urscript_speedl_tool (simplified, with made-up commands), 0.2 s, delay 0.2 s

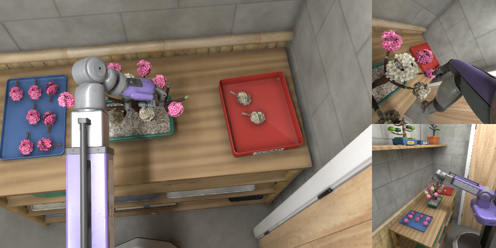R -117 1002 486, 10 96 -25, 93 0 36, 70, tips 15 5 122, 24 90 123, 7 90 123, -9 31 78, -18 32 70. Base. Camera 2053, 0 92 39, 100 0 0

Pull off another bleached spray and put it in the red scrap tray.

speedl(in_tool([0.018, -0.004, 0.095, -0.03, 0.04, -0.04]), a=5)
rq_move(86)
set_thumb([0.000, 0.010, 0.000])
set_index([-0.003, -0.020, 0.001])
set_middle([0.000, -0.019, 0.000])
set_ring([0.000, 0.000, 0.000])
set_little([0.000, 0.000, 0.000])
set_base([0.000, 0.000, 0.00])
